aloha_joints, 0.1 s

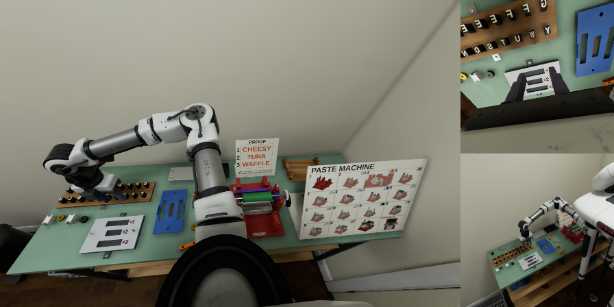R joints -2 101 -98 103 -82 81 104, 547 399 129, 1 -1 -100, 0 -100 1, 47. Torso joints 666. Base. Camera 249 -6 657, 68 -5 -73, -8 -100 0
[-0.034, 1.756, -1.704, 1.795, -1.423, 1.413, 1.807, 0.43, 0.666, 0.000, 0.000, 0.000]

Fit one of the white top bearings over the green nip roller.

[-0.153, 1.731, -1.720, 1.681, -1.432, 1.417, 1.737, 0.43, 0.666, 0.000, 0.000, 0.000]
